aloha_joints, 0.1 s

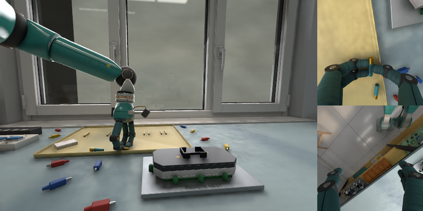R joints 136 102 -72 134 122 -99 -25, 347 -270 237, 0 0 -100, 0 100 0, 126, tips 0 -75 146, 12 74 147, -12 74 147. L joints 96 98 -80 113 -76 74 -120, 413 358 6, -19 -10 -98, -89 -41 21, 5, tips 0 12 129, 12 -9 131, -12 -10 130. Torso joints 318. Base. Head 34 6. Camera 163 52 183, 82 56 -10, 56 -83 0
[1.680, 1.715, -1.400, 1.979, -1.322, 1.294, -2.100, 0.04, 0.000, 0.012, 0.129, 0.012, -0.009, 0.131, -0.012, -0.010, 0.130, 2.375, 1.781, -1.250, 2.331, 2.136, -1.736, -0.436, 1.00, 0.000, -0.075, 0.146, 0.012, 0.074, 0.147, -0.012, 0.074, 0.147, 0.318, 0.000, 0.000, 0.000, 0.598, 0.099]

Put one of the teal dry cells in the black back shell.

[1.680, 1.714, -1.400, 1.976, -1.320, 1.295, -2.103, 0.00, 0.000, 0.009, 0.128, 0.012, -0.007, 0.130, -0.012, -0.009, 0.130, 2.376, 1.780, -1.250, 2.331, 2.136, -1.737, -0.436, 1.00, 0.000, -0.075, 0.146, 0.012, 0.074, 0.147, -0.012, 0.074, 0.147, 0.318, 0.000, 0.000, 0.000, 0.598, 0.100]
